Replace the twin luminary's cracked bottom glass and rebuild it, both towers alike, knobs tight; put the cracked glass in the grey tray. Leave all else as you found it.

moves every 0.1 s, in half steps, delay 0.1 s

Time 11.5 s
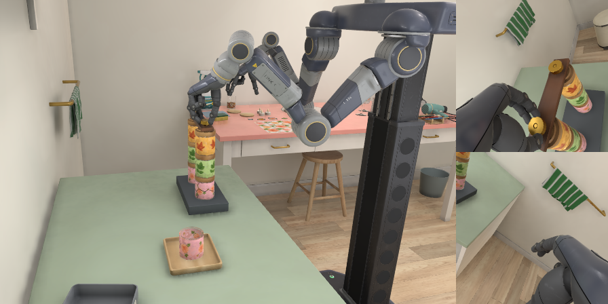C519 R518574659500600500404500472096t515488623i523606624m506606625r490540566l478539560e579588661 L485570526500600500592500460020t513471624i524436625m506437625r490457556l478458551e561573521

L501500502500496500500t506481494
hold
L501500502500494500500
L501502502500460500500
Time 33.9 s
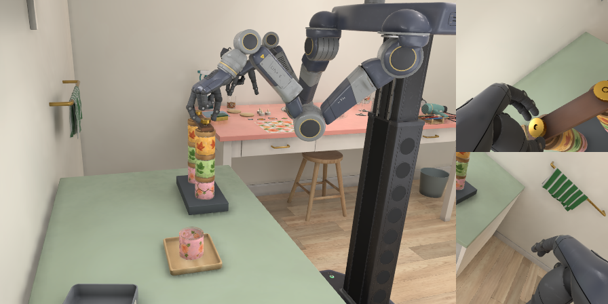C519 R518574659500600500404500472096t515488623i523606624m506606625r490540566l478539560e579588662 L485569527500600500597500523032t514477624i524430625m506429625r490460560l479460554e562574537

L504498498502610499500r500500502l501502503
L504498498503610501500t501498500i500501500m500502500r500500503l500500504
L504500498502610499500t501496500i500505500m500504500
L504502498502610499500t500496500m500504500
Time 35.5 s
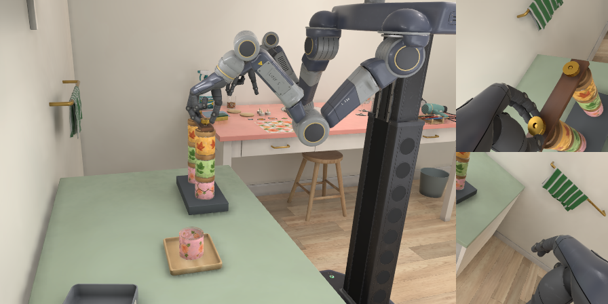C519 R518574659500600500404500472096t515488623i523606624m506606625r490540566l478539560e579588661 L485570526501600501599500487022t513473624i524435625m506436624r491460561l479461555e562574528

L501498502498390501500r500499497l500499498
L501498502499390498500
L499498503499392498500
L499498503497392499500t504489498r499499499l500499499
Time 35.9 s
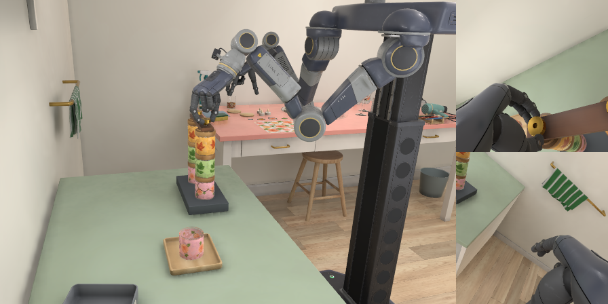C519 R518574659500600500404500472096t515488623i523606624m506606625r490540566l478539560e579588661 L485570526500600501577499564022t514473624i524435625m506436624r491459557l479460552e561572536

L500498500498406501500t503493499i499503499m500502499e469444545
L500498500498442501500t501499500i500501500m500501500r500500501l500500501
L501498502497492499500t500501500i500498500m500499500r501501501l500501501e501488523
L500496500499552498500t501502500i500497500m500498500
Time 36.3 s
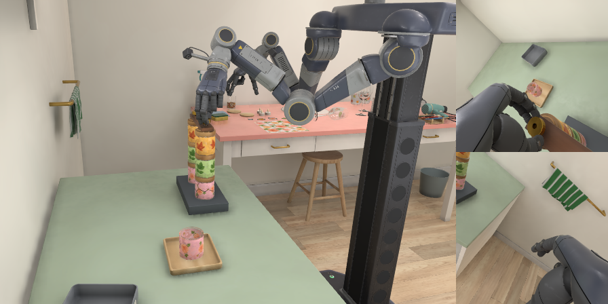C519 R518574659500600500404500472096t515488623i523606624m506606625r490540566l478539560e579588661 L485570527499600500523500597023t513474624i523435625m506435625r490459557l478459552e556563544

L502496499500594500500t501503500i500496500m500497500
L504494498500610500500
L504494498500610500500t500501500m500498500
L504496498500610500500i500498500m500498500r500500501l501500501
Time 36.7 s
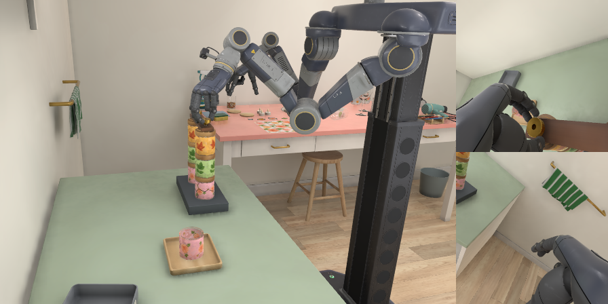C519 R518574659500600500404500472096t515488623i523606624m506606625r490540566l478539560e579588661 L485569527500600500573500569030t514477624i524431625m506432625r491460558l478460553e561571542

L504498498500610500500t501500500m500498500r499501502l500500502
L503498497501610502500m500498500r499499505
L501500497503610501500i500499500r499500504l501502503
L502500499502610499500r500501503l501502503
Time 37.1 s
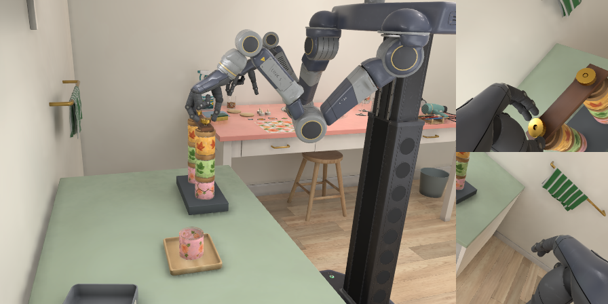C519 R518574659500600500404500472096t515488623i523606624m506606625r490540566l478539560e579588661 L485569527500600499600500492032t514477624i524430625m506430625r490460560l478460554e562573533

L504500498502610499500r500501503l501501503
L503500497502610499500t500501500
L503502497502606499500t500496500i500505500m500504500r500499502l500499502
L504502498500598500500
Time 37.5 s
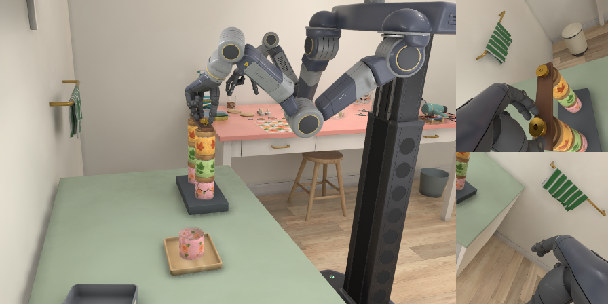C519 R518574659500600500404500472096t515488623i523606624m506606625r490540566l478539560e580588661 L485569527500600500561500421033t515477624i524429625m506429625r490461565l479462558e554565523

L504500500500590500500t500496500i500505500m500504500
L504500498500558500500t500496500i500505500m500504500l500500501e480450467
L504500498501522502500t500501500i500505500m500504500
Lt500499500i500501500m500499500
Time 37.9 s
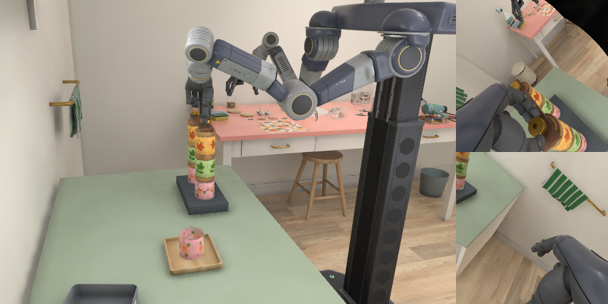C519 R518574659500600500404500472096t515488623i523606624m506606625r490540566l478539560e580588661 L485569527500600499503499400025t515474624i524434626m506434625r490460566l479461559e548552515

Lt501494499i499503499m500501500l500500499
L503500497t501488497i499504498m500503498r500500497l500500497
Lt501486497i499506498m500505498l501500497
Lt501488497i499507498r500500497
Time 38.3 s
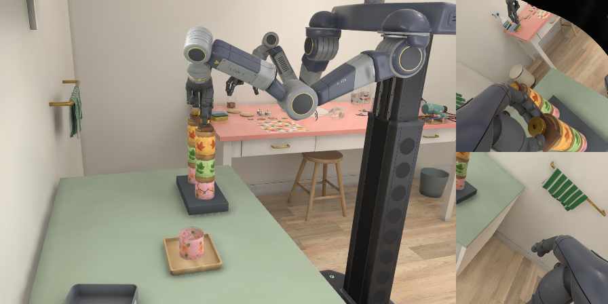C519 R518574659500600500404500472096t515488623i523606624m506606625r490540566l478539560e579588661 L485570527500600500501500400023t515473624i524434626m506435625r490460565l479461558e548552514

L503500497t501488497i499508498m500506498r500500497l501499497
Lt501490498m500505499
Lt501493498i499506499m500504499r500500497l500500498
Lr500500497l500500498
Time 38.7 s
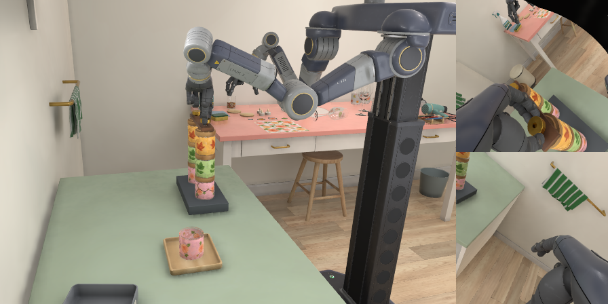C519 R518574659500600500404500472096t515488623i523606624m506606625r490540566l478539560e579588661 L485570527500600500501500400022t515472624i524434625m507435625r490460561l479460555e548552514

Lt501491498l500500498
L503500497500482500500t501489497i499508498m499505498r500499498l500499498
L502500499500440500500t501488497
L502500499500406500500r500499499l500499499
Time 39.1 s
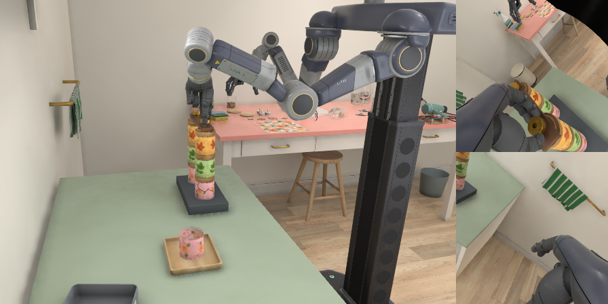C519 R518574659500600500404500472096t515488623i523606624m506606625r490540566l478539560e579588661 L485570527500600500507500400022t515472624i524434626m506435625r490460558l479460552e548553514

L504500498500394500500r499499499l500499499
L504500500500392500500
L503500501500392500500
L502500499500394500500t504489497r500499499
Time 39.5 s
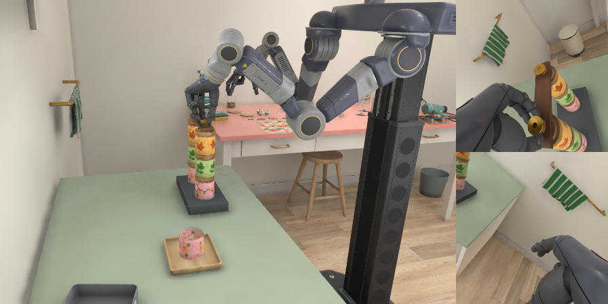C519 R518574659500600500404500472096t515488623i523606624m506606625r490540566l478539560e579588661 L485570526500600500574500433020t513471624i524435626m506437624r490458557l478459551e557569521

L502500499500394500500e524526546
L503500501500392500500
L501500502500392500500
L500500500499392498500
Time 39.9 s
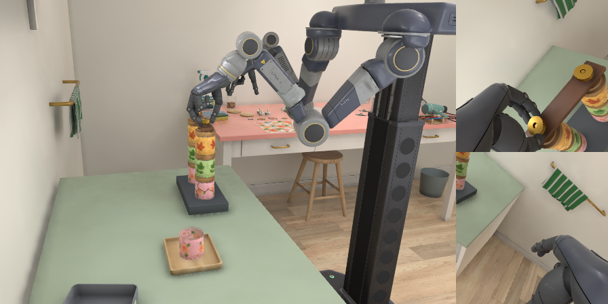C519 R518574659500600500404500472096t515488623i523606624m506606625r490540566l478539560e579588661 L485570526500600500600500508020t513472624i524435626m506437624r490458556l478458551e563575530

L500500500499392498500
L500500500497392499500
L500500500497392499500t505488498i498507498m501502500r500499500
L500500500499406498500t503492499i499504499m500501500e469442541
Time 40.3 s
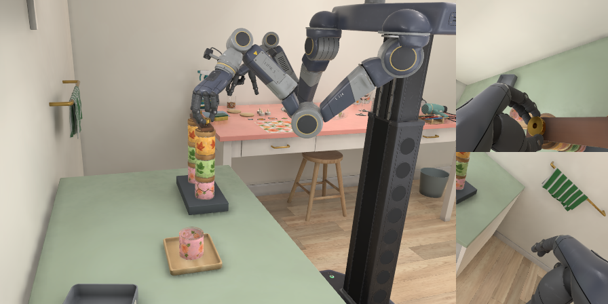C519 R518574659500600500404500472096t515488623i523606624m506606625r490540566l478539560e579588661 L485570526500600501563500578021t513472624i524436625m506437624r490458556l478458551e560570539

L500498500499442498500t501499500i500501500m500501500r500501500
L500498500500494500500t500501500i501498500m500499500r500501500e500488522
L500498500500554500500t501502500i500497500m500498500e522528506
L502496499499594498500t501503500i500496500m500496500
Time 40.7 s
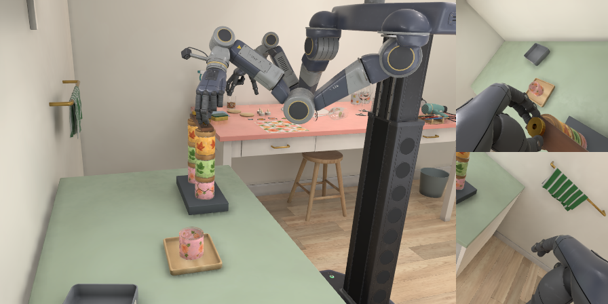C519 R518574659500600500404500472096t515488623i523606624m506606625r490540566l478539560e579588661 L485569526499600500525500597023t512474624i524435626m506436625r490458556l478458551e557563545

L504494498499608498500i500496500m500497499
L504494498500610500500t500503499
L502498499502610499500
L502498499502610499500t501500500i500498500m500498501r500500503l500500503
